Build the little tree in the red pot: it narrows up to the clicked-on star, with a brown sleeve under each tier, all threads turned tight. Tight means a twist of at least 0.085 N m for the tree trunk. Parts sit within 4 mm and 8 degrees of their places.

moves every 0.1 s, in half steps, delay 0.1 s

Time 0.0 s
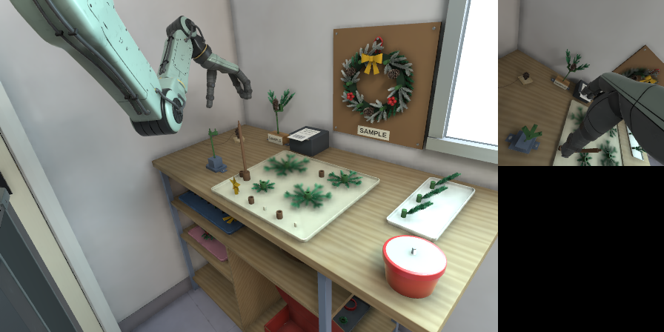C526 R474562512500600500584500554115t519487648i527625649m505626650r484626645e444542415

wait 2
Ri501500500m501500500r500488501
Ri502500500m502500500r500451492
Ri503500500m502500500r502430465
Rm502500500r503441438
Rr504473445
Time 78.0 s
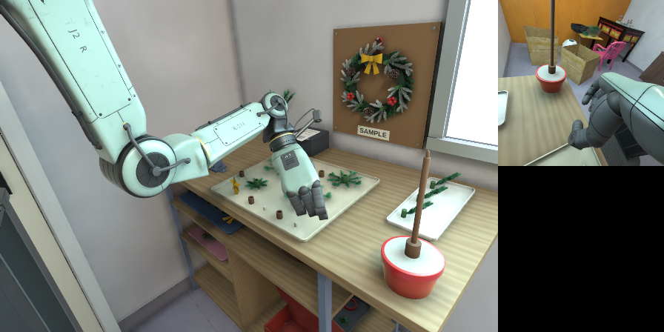C526 R528605396534594500500500400021t522527629i523582630m508553590r487548580e448549363

R458512540502482501500t500501499i500496498m500500498r500500499
R458512540500482503500t500497500i500498500m501500500r500500501
R459512539500482503500t500501500m500500501r500500501
R457510540500484503500t500503500m500500501
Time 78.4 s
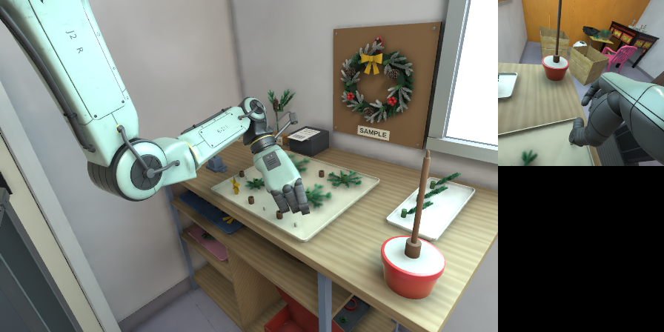C526 R519608406532595504514500401019t522528629i523580630m508552589r487548580e444549362

R457510540500484503500t500505500
R457512540500482503500t501505498i501494498m500500498r500500498
R459514539502482501500t500501500i500499500m500500499r500500499
R459516539502484501500t500501499i500498499
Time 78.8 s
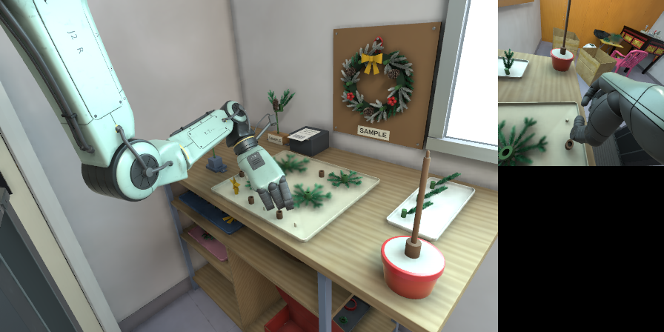C526 R510610414531595507525499403012t523534628i524577630m508552589r487549579e443550362

R461524536500484503500t499499501i499503501m500500501
R468532531500486503500t500499501
R479538519500492503500
R490536510500496503500
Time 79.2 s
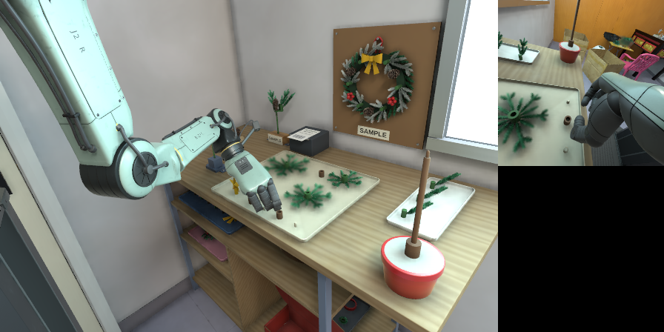C526 R503616421529595511535500406014t522533629i523580630m508552589r487548579e442550362

R497520503502498501500
hold
hold
R500500500
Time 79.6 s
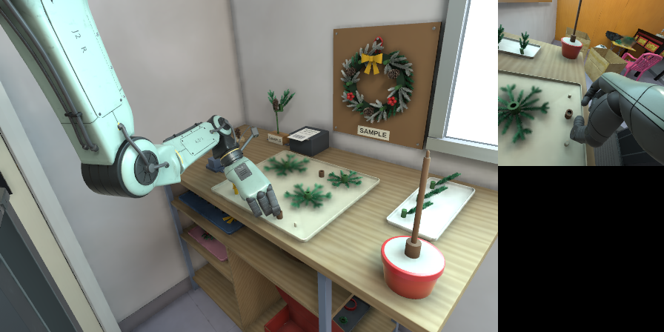C526 R502619422528595511536500407014t522533629i523580630m508552589r487548579e442549363

hold
hold
R509510505
R518520507
R521526509
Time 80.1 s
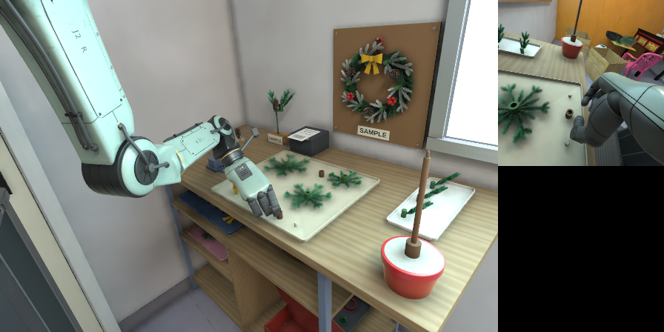C526 R503620422528595511536500407014t522533629i523580630m508552589r487548579e442549364

R524532509t500502500i500498500
R519530508t500505500i501495500
R510522503
R503510503i501495500
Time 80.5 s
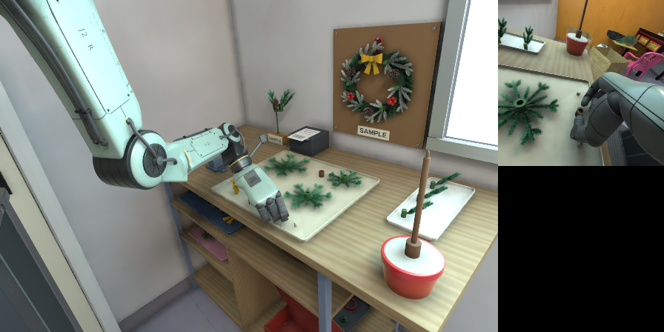C526 R507627424528595511536500407011t523534629i523578631m508552589r487548579e445549369

R500502500i500495500
Rt500501500i500495500
Rt500502500i501495500
Rt500503500i500501500
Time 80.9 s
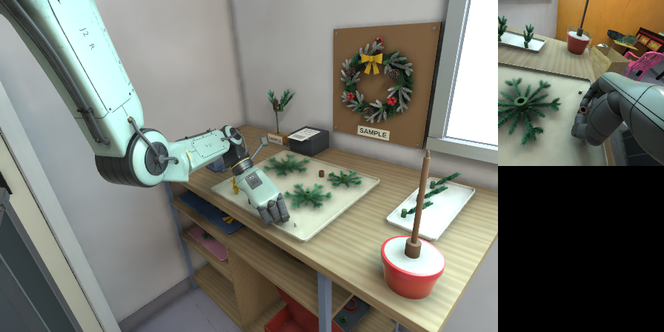C526 R508628424528595511536500407005t522538629i524572631m508552589r487548579e445548370

Rt500499499i500499499
Rt500501498i500497498m500500499r500500499
Rt500503498i501494498m500500496r500500497
Rt500505498i501493497r500500496
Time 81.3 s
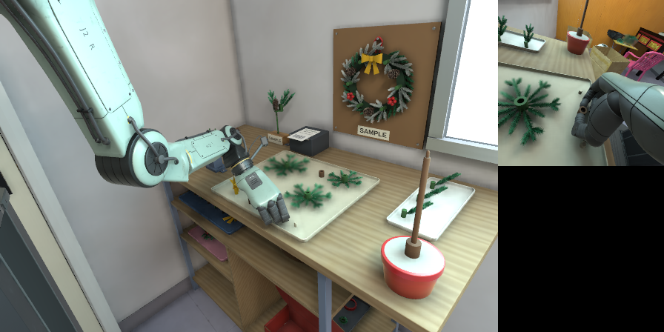C526 R508628424528595511536500407005t522538628i524572631m508552589r487548579e445548369

Rm500500496
R499498502t501505498i501493497m500500496r500500497
R499484502m500500496r500500497
R502466501m500500496r500500497
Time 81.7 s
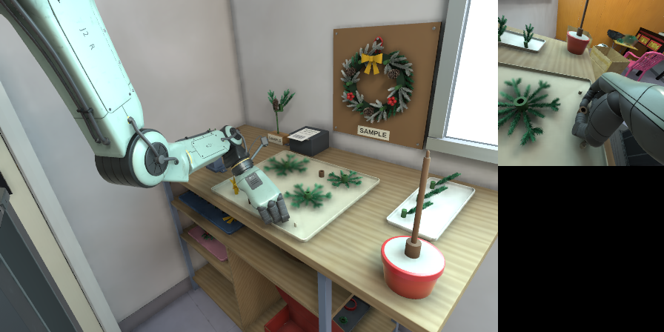C526 R508628424528595511536500407003t522539628i524571631m508553584r487549575e445548369

R507452495m500500496r500501497
R513444484m500500496r500501497
R528434466
R544426448m500501497r500501497
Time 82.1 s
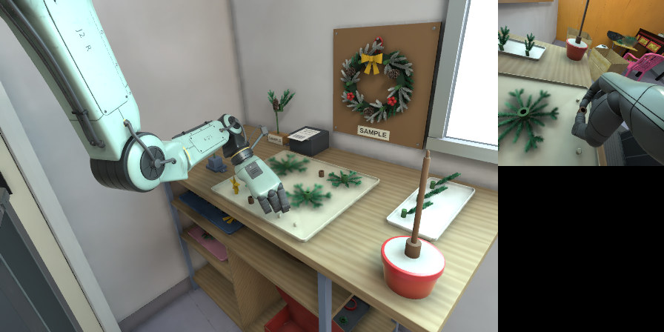C526 R509619423528595512537501407003t523539628i524570631m508553579r487549571e444549366

R555422434
R562422429498502499500
R563422425r499502499
R564422426
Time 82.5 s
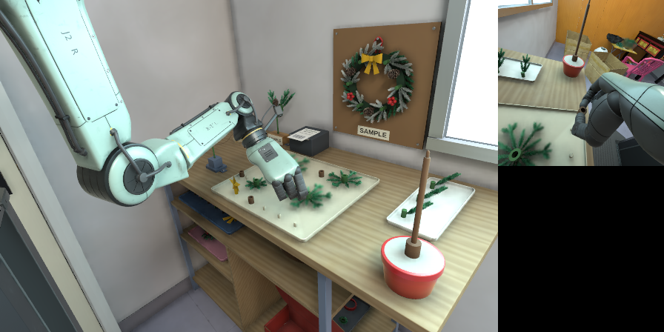C526 R520602410527595512536501407004t523539628i524570631m508554576r487550568e442550359

R566424424498502499500
R566424424
R564422423
R564422423497502497500
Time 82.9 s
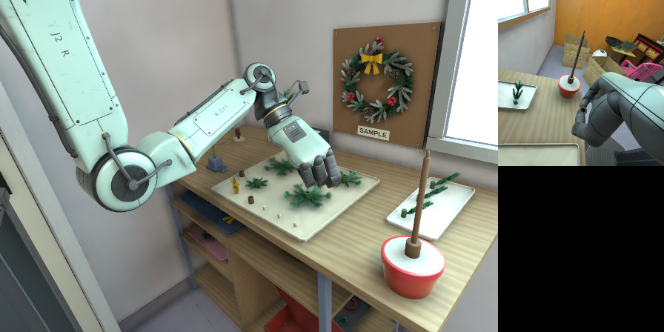C526 R534585394527596512536501407004t523539628i524570631m508554576r486552567e443550357

R566422424
R564422426
R564422426498504499500
R564424426
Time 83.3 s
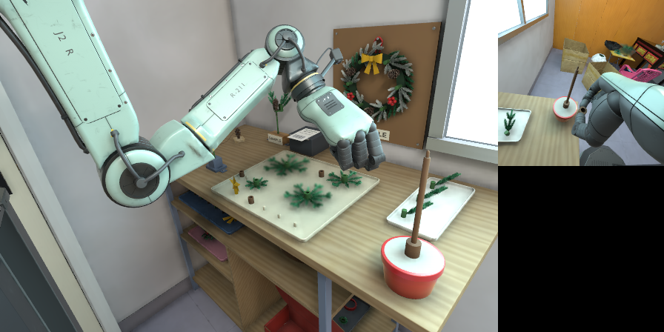C526 R548568377527595511535501406004t523539628i524570631m508554576r486552567e450549359

R559434432
R549450442
R533476462
R519498479
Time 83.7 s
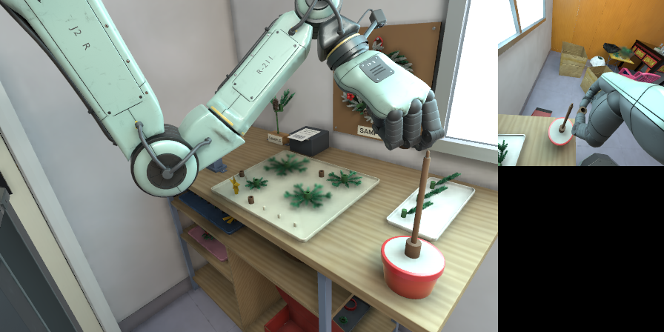C526 R562553361528595511534501406004t523539628i524570631m508554576r486552567e464547360

hold
R501500498
R500500500
hold
